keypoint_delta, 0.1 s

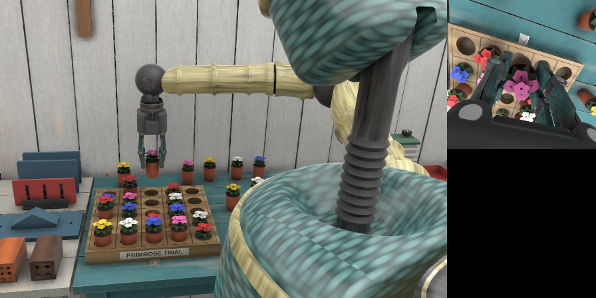R -181 488 1131, 0 100 1, 98 0 18, 38. Base. Camera 1475, 2 37 93, 100 -5 0

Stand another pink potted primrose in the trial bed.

R498510488504501500495501498 B500500500
